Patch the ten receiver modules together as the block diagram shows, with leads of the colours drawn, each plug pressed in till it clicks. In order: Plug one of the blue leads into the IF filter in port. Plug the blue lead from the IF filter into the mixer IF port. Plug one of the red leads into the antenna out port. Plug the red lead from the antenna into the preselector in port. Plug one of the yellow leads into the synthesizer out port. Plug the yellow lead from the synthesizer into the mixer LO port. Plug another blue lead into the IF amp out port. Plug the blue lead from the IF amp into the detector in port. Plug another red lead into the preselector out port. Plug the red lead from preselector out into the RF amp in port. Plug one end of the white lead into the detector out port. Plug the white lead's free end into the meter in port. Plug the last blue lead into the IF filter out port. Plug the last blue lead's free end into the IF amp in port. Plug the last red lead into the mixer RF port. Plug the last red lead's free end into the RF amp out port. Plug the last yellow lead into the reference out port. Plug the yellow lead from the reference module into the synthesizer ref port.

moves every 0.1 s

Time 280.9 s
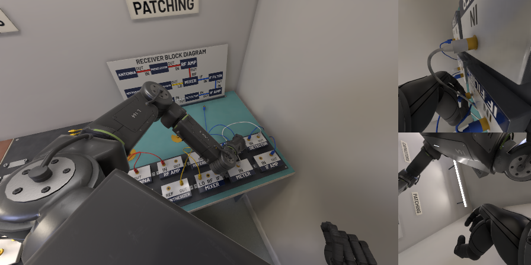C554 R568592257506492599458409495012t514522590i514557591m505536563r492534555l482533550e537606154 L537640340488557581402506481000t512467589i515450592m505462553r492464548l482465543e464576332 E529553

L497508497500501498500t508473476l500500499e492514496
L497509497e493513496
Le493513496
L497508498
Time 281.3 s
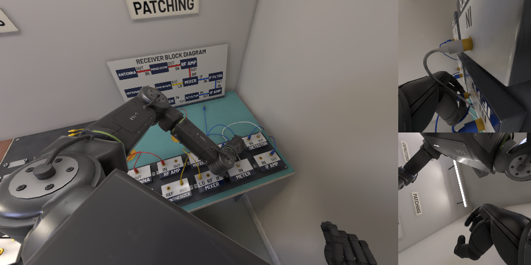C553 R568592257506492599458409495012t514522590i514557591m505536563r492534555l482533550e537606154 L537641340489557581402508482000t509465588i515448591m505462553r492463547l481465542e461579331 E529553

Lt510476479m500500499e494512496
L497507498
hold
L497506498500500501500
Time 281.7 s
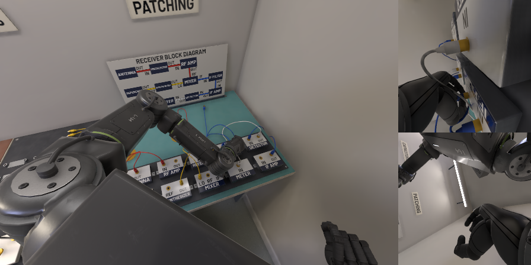C553 R568592257506492599458409495012t514522590i514557591m505536563r492534555l482533550e537606154 L537641339489557581402508482000t509465588i515448592m505462552r492463547l481465542e459581330 E529553

hold
hold
hold
L500500501
L502497502500500500500t510477480i508531474
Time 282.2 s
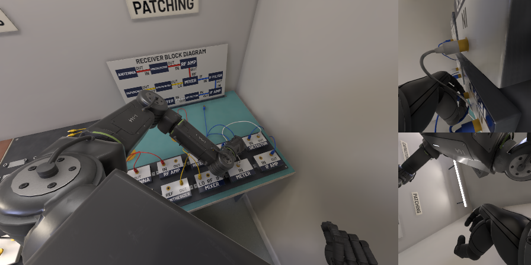C553 R568592257506492599458409495012t514522590i514557591m505536563r492534555l482533550e537606154 L537642339489557581402507481000t509465588i515448591m505462552r492463547l481465542e460582330 E529553

L502496503t508483487i506527482m500500502r499501501l500500501
L502497502t506498498i502510495m500502506r500502505l501502504
Lt504511502i500496500m500500507r500501505l501502506
Lt503511502i499493500m500501507r500501504
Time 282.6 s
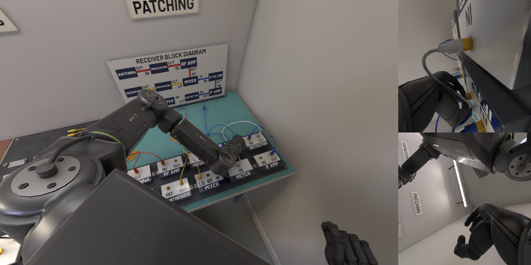C553 R568592257506492599458409495012t514522590i514557591m505536563r492534555l482533550e537606154 L538641340489557581402507481001t513470589i516450591m505463558r492465551l482467546e460581330 E529553

Lt502511502i498491501m500500502l500500503
Lt502508501i499496501m500500503r500500502
Lm500500503r500500502l500500501
Li500501500
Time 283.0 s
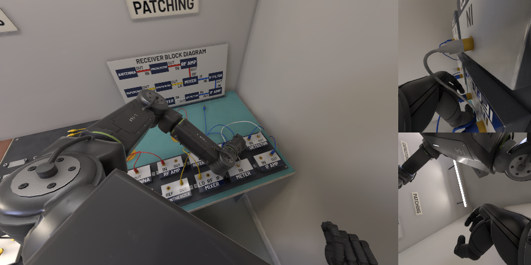C553 R568592257506492599458409495012t514522590i514557591m505536563r492534555l482533550e537606154 L538641340489557581402507481015t515481591i514442592m505464560r492465554l482467549e460581330 E529553

L499500500m500499504r500500501
L499499499t500501500m500499504
L500496497t500499500m500499504r500501501
L500492494m500499504
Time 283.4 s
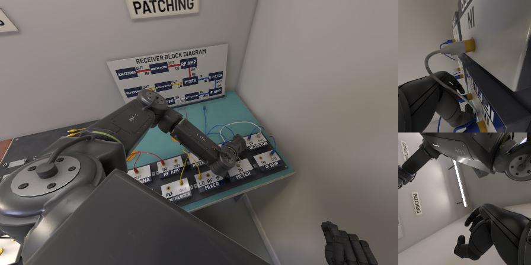C553 R568592257506492599458409495012t514522590i514557591m505536563r492534555l482533550e537606154 L538640339489557581402507481015t515481591i514443592m505464562r492466555l482467549e460581330 E529553

L500485490498500500500e493504498
L500477489495500500500t499499500m500499500e482512495
L498468493488500499500t499499499m500500498l500500501e475505498
L496460501482500498500
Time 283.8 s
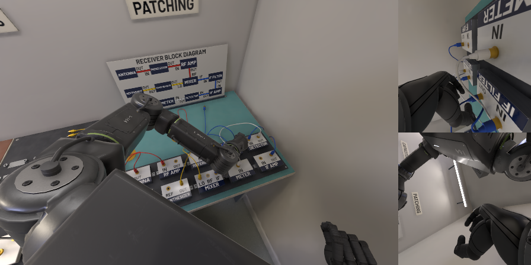C554 R568592257506492599458409495012t514522590i514557591m505536563r492534555l482533550e537606154 L538633336489563576402506481013t515479590i514443592m505463564r492466555l482467550e456583329 E529553

L493454512475499494500
L491452521472498490500t500498500i501503500
L488455529473495484500t500496501i501505500
L485462534477491480500i500505500
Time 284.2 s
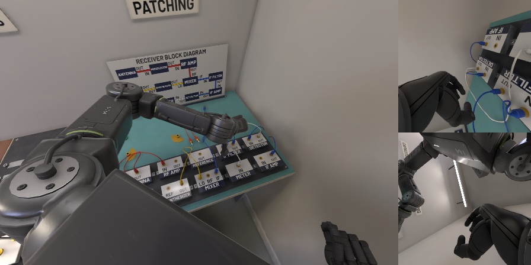C554 R568592257506492599458409495012t514522590i514557591m505536563r492534555l482533550e537606154 L535619343496584554404511475009t514476591i515447592m505463563r492466555l482467550e444574332 E529553

L482473539482485476500t500497500i500505500
L480484543485479475500t500498500i500505500e465498491
L478495546487474475500t500498500i501505500e471504490
L477502548488471476500t500497500i501506500
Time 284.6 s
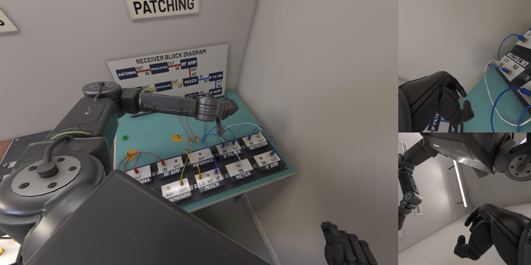C554 R568592257506492599458409495012t514522590i514557591m505536563r492534555l482533550e537606154 L530614354508591540416528454004t515473591i515452592m505463563r492466555l482467550e432572329 E529553

L477510548489469478500t500497500i501505500
L477518548488468481500t500496499i500505499
L478529549483466488500t500496500i500503499
L478540549477465495500t500496500
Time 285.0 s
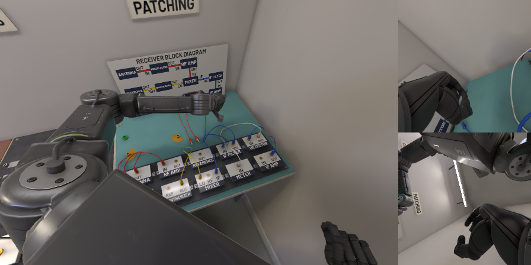C554 R568592257506492599458409495012t514522590i514557591m505536563r492534555l482533550e538606154 L522621373516595528449532420000t515469591i516457592m505463563r492466555l482467550e429577327 E529553

L481549546472465502500t500496500
L483554541472467505500t500495500
L487552531478473505500t501497498i501504498m500500499e538511505
L490546521486480503500i501503498m500500497r500500498l501500498
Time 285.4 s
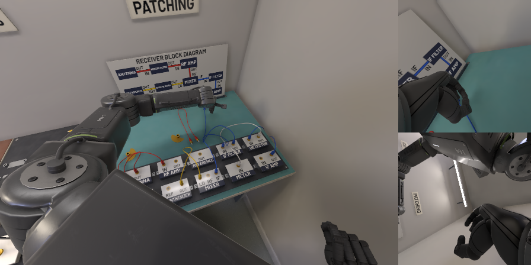C554 R568592257507492599458409496012t514522590i514557591m505536563r492534555l482533550e537606153 L516638385508600502481504402000t515466591i516457592m505463562r492466555l482467550e439581328 E529553

L494536511493488501500
L496528505t500498499m500500497r500500497
L497523501m500500497l500500498
L496520500r500499498
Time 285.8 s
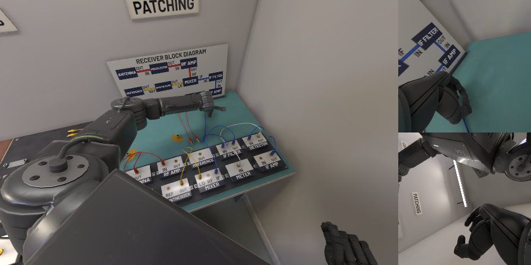C554 R568592257507492599458409495012t514522590i514557591m505536563r492534555l482533550e537606154 L515648387507600499488499401000t515467590i517458591m505463558r492466552l482467548e445585328 E529553

L492515500
L486510501l500499499
L480504502
L476501503
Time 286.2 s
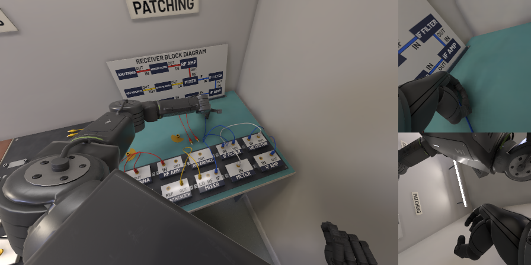C554 R568592257506492599458409495012t514522590i514557591m505536563r492534555l482533550e537606154 L510651388507600499488500401000t515467590i517458591m505463558r492466551l482466546e443586327 E529553

L475499503
L474499503
L474499503t502486491i502513490
L474499503t505476481i505522479m500500499r500500499l500500499e481494497
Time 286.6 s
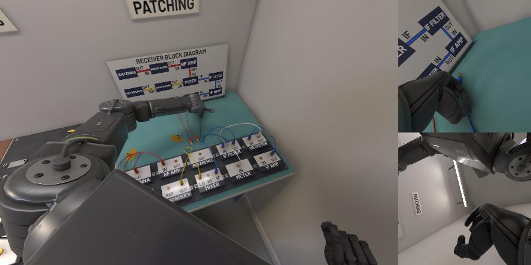C554 R568592257506492599458409495012t514522590i514557591m505536563r492534555l482533550e537606154 L503651389507600499488500401000t514466590i517458591m505463558r492466551l482466546e437585326 E529553

L473499503t507471473i507525471m500500498r500499498l500500498e482492498
L474499502m500500497
L475499502t507472472r500500498l500499498
L476497503i507526470m500500498r500499498
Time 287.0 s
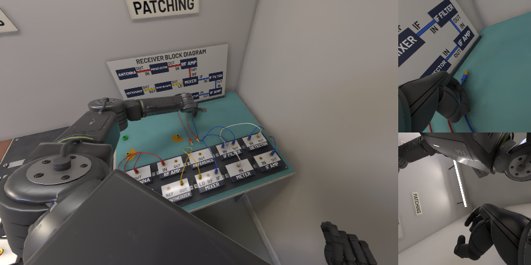C554 R568592257506492599458409495012t514522590i514557591m505536563r492534555l482533550e537606154 L494651390507600499488500401000t514464590i516457591m505463555r492465549l482465544e431583325 E529553

L481491503500499500500t507473472m500499498l500499499
L488485503500496501500t507473473
L500482504501488502500t505480483i505520480m500500501r500501501l500501501
L511483507500480503500t502498495i501503495m500500505r500503503l500501502
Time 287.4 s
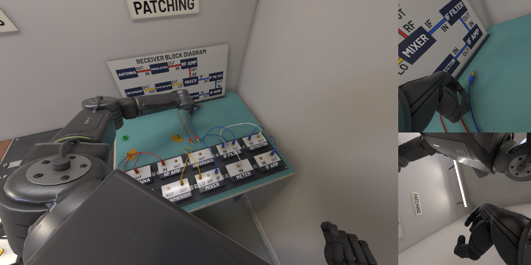C554 R568592257506492599458409495012t514522590i514557591m505536563r492534555l482533550e538606154 L490648392506600499493500400000t514463590i516457591m505462553r492464548l482465543e428581324 E529553

L521487510500470504500t500512501i498488500m500501509r500502506l500501504
L525491512500465505500t500515502i498486501m500501507r500501506
L524495510500468505500
L519497508500475504500t500506500l501501503
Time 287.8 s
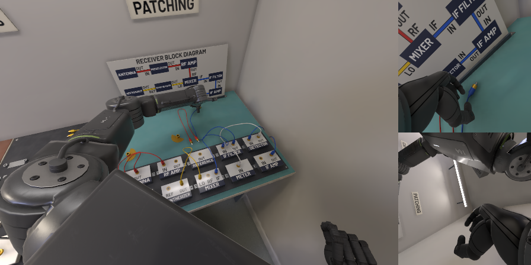C554 R568592257507492599458409496012t514522590i514557591m505536563r492534555l482533550e537606154 L497645396501600500531500405011t514477592i514444592m505464562r492467555l481466548e442583328 E529553

L511498504500485502500
L505498501
hold
hold
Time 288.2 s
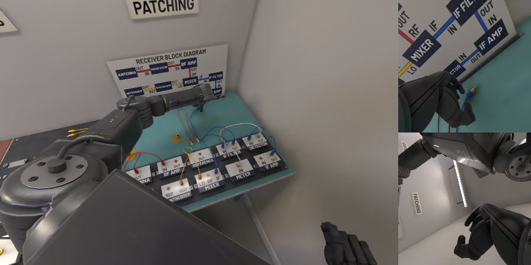C554 R568592257506492599458409495012t514522590i514557591m505536563r492534555l482533550e537606154 L499644397500600500539500408012t514478591i514443592m505464562r492466555l482467550e450584329 E529553

hold
hold
L498502505501494501500e510498502
L496505510503489502500e519499501
L495508513504486502500
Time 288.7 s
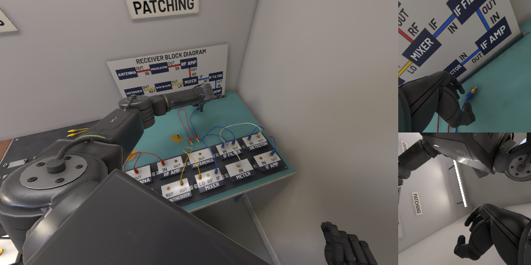C554 R568592257506492599458409495012t514522590i514557591m505536563r492534555l482533550e537606154 L499645398499600501544501410012t514478591i514443592m505464562r492466555l482467550e452584329 E529553

L496509511504487502500
L497510507503491502500
L498510503
L498509501
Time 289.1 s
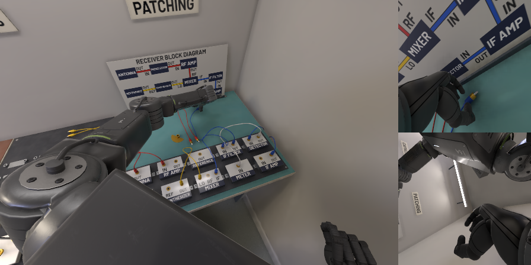C554 R568592257506492599458409495012t514522590i514557591m505536563r492534555l482533550e537606153 L497648401497600504554505416012t514478591i514443592m505464562r492466555l482467550e459585328 E529553

L499508500
L499506499500500500500
L500504499
L500502499
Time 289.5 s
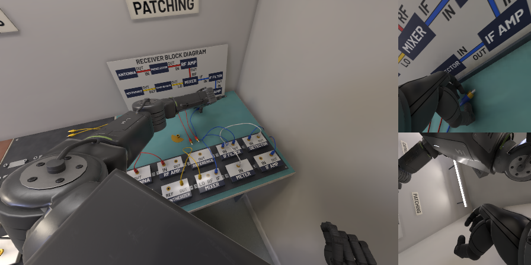C554 R568592257506492599458409495012t514522590i514557591m505536563r492534555l482533550e537606154 L497651402496600504554506416012t514478591i514443592m505464562r492466555l482467550e460586328 E529553

hold
hold
Lt500497500i500503500
Lt500495500i500505500
Li500505500
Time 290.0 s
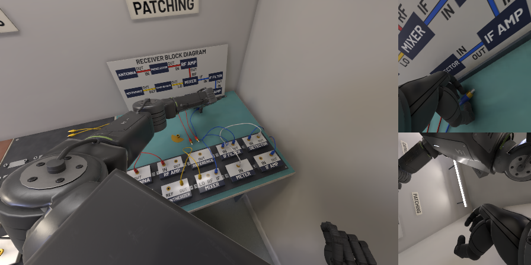C554 R568592257506492599458409495012t514522590i514557591m505536563r492534555l482533550e537606154 L497651402497600504554505416010t514477590i514445592m505464562r492466555l482467550e461586328 E529553

Li501505500
Li501505500
Lt501499500i501505500
Lt500502500i500501500
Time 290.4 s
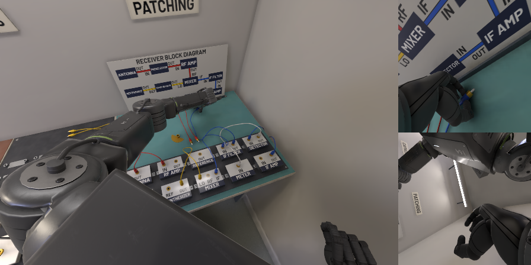C554 R568592257506492599458409495012t514522590i514557591m505536563r492534555l482533550e537606154 L497651402497600504554505416004t514473591i516451592m505464562r492466555l482467550e461586328 E529553

Lt501492495i501509494m500500499r500500499l500500499
Lt503481489i504517487m500500497r500500498l500500498
Lt504475483i506521482r500500497
Lt503477485i505520484m500500497l501500498
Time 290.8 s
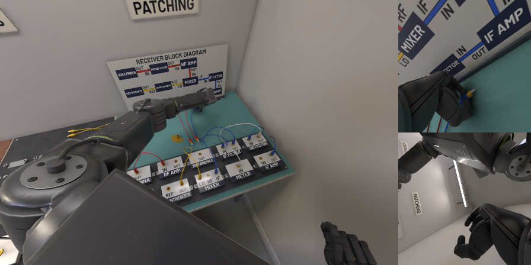C554 R568592257506492599458409495012t514522590i514557591m505536563r492534555l482533550e537606153 L497652402497600504554505416000t515471589i516453590m506464560r492466554l482467548e461586328 E529553

Lt503477485i505522483m500500497r500500498l501500498
Lt504477486r500500498
Lm500500497r500500498l500500498
hold
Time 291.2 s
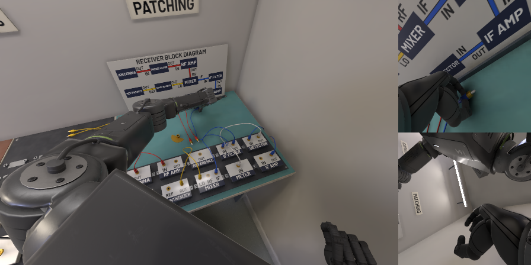C554 R568592257506492599458409495012t514522590i514557591m505536563r492534555l482533550e537606154 L497652402497600504554505416000t513470589i516453591m506464555r492467550l483467546e461586328 E529553

Lt505478485i505523481m500500498r500500498l500500498
hold
L500497498t505481488i505520484m500499498r500499498l500499499
L501494497t504483490i504518486l500499499
L505487496500502500500t504484491i504517488
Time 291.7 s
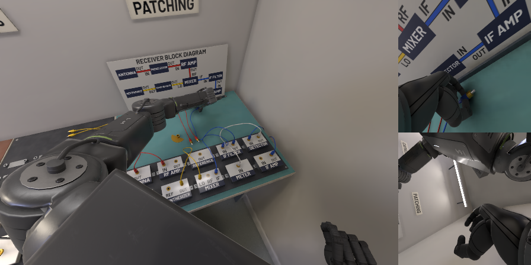C554 R568592257506492599458409495012t514522590i514557591m505536563r492534555l482533550e537606153 L497651401497600504554505416000t514470589i516453591m506463553r492466548l482466544e460586328 E529553

L510479493501506500500t503486492i503516489r499499499l500499499
L517471490501513500500t503486493i503515490
L525464487502521501500t503487494
L532459485504530501500i503514491r500499499e477484507
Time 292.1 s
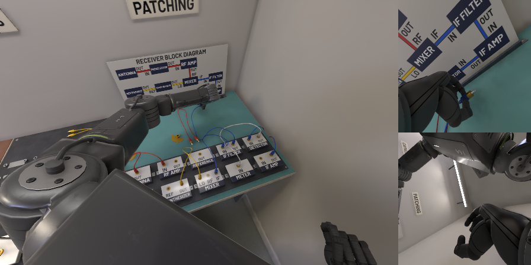C554 R568592257506492599458409495012t514522590i514557591m505536563r492534555l482533550e537606153 L504641399497600506540507409001t514471589i516453591m506463553r491465547l482465543e455584329 E529553

L538457483507537500500t503487494
L541456481511542499500r500499500
L543458478517545498500t503487494i503513492
L544458475521546497500
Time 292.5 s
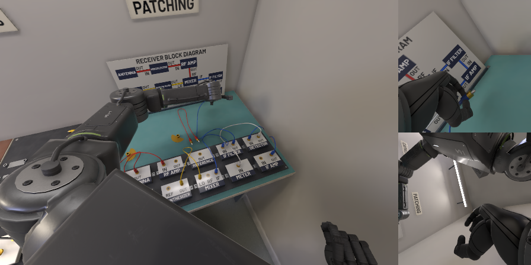C554 R568592257506492599458409495012t514522590i514557591m505536563r492534555l482533550e537606153 L517627393503598521495521402001t514471589i516453591m506463553r492464547l482465543e447578330 E529553

L545461472521545497500e477489500
L547462470517544500500
L548463469512544504500
L549464468508543507500
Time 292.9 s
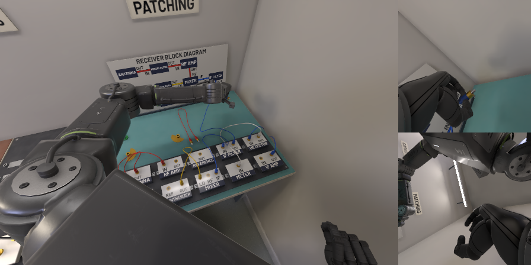C554 R568592257506492599458409495012t514522590i514557591m505536563r492534555l482533550e537606154 L533614384516593533450537422001t514471589i516453591m506463553r492464547l482465543e441574331 E529553

L549464467506543508500
L548468463506541510500e519467510
L546474457508539512500
L543483448510537515500
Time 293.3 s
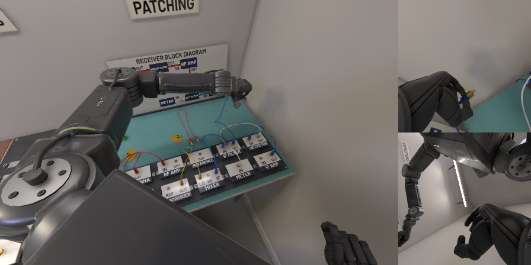C554 R568592257506492599458409495012t514522590i514557591m505536563r492534555l482533550e537606154 L549605372519593532417533456001t514471589i516453591m506463553r492464547l482465543e446565334 E529553

L540493438513535518500
L536502431516533521500
L533510426518531522500e542483501
L529519426521528521500e543488499
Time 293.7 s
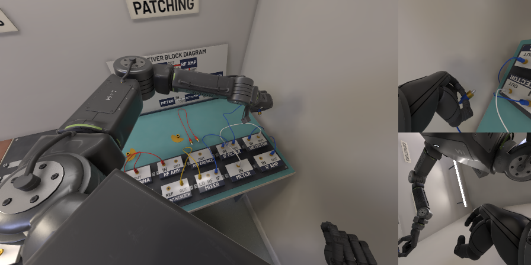C554 R568592257507492599458409495012t514522590i514557591m505536563r492534555l482533550e537606154 L561606350512589543401516495001t514471589i516453591m506463553r492464547l482465543e457559335 E529553

L524528430524524517500
L518539438528518511500
L512547448531512504500
L508550459530507499500
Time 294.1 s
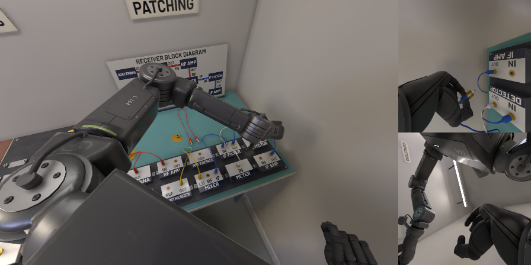C554 R568592257507492599458409495012t514522590i514557591m505536563r492534555l482533550e537606154 L566618332512573567401500517001t514471589i516453591m506463553r492464547l482465543e470562334 E529553

L504546469525504496500e523545485
L502537479517502496500
L500526489510501497500
L500516496
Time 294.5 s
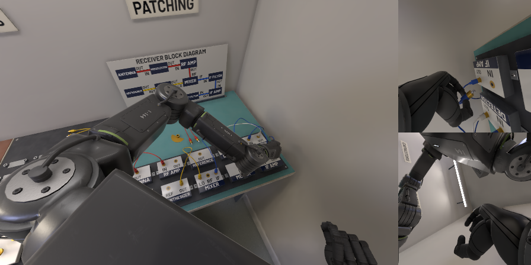C554 R568592257507492599458409495012t514522590i514557591m505536563r492534555l482533550e537606154 L568630326516558580402500520001t514471589i516453591m506463553r492464547l482465543e476575329 E529553

L499508499
hold
hold
hold
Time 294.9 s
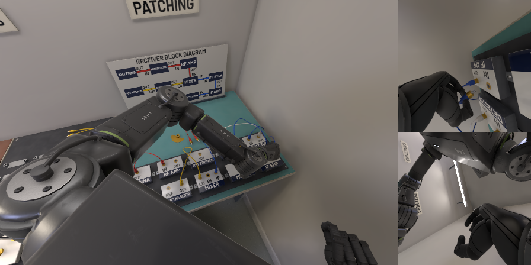C554 R568592257506492599458409495012t514522590i514557591m505536563r492534555l482533550e537606154 L568631325516557580402500520001t514471589i516453591m506463553r492464547l482465543e477577329 E529553

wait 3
L499499500
hold
hold
L499507502
L500514503
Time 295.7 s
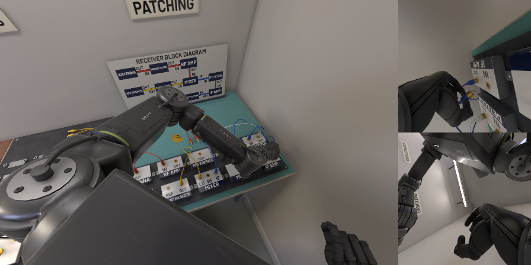C554 R568592257506492599458409495012t514522590i514557591m505536563r492534555l482533550e537606154 L568632326516557580402500520001t514471589i516453591m506463553r492464547l482465543e477577329 E529553

L500517502
L499515500
L499510498
L498508497
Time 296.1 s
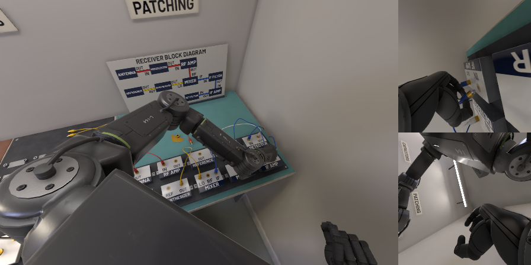C554 R568592257506492599458409495012t514522590i514557591m505536563r492534555l482533550e537606154 L568637326516557580402500520001t514471589i516453591m506463553r492464547l482465543e477580327 E529553

L498505498
L497504499
L497503499
hold
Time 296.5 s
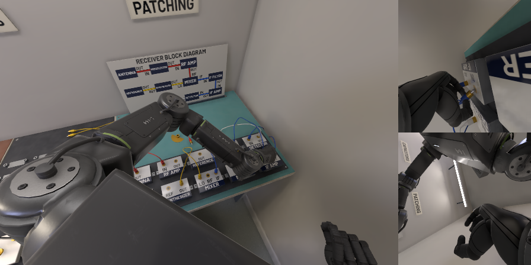C554 R568592257506492599458409495012t514522590i514557591m505536563r492534555l482533550e537606154 L567639326516558580402500520001t514471589i516453591m506463553r492464547l482465543e477582327 E529553

L497501497
L497499495
L497499493
L496499492e502498500
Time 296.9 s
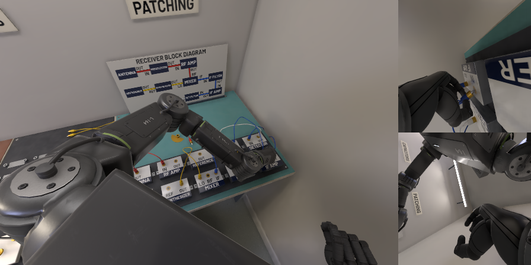C554 R568592257506492599458409495012t514522590i514557591m505536563r492534555l482533550e537606154 L567639325516557580402500520001t514471589i515453592m506463553r492464547l482465543e476582327 E529553

L496499492
L496500491
L496501491t503488495i503513491
L496502492
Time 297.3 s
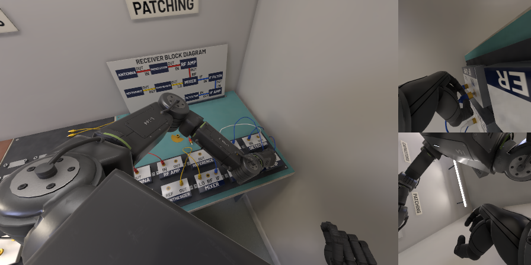C554 R568592257506492599458409495012t514522590i514557591m505536563r492534555l482533550e537606154 L566639322516558580402501520001t515471590i515453592m506463553r492464547l482465543e477582327 E529553

L497501495
hold
hold
hold
L498502498500501498500t501485492i504516488
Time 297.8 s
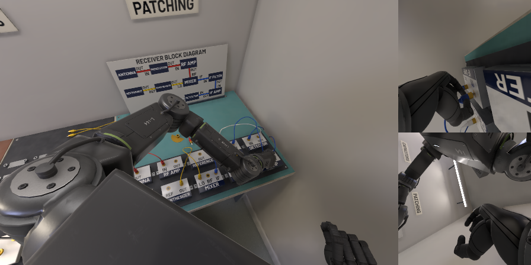C554 R568592257506492599458409495012t514522590i514557591m505536563r492534555l482533550e537606154 L566639322516557580402501520001t516471590i515453592m506463553r492464547l482465543e477582327 E529553

L497504499499501496500t503476483i506523478m500500501
L496506500499501495500t504472478i508526472
L495507500499500495500t505471477i508527471
L496508500t505472478i508528471m500500499
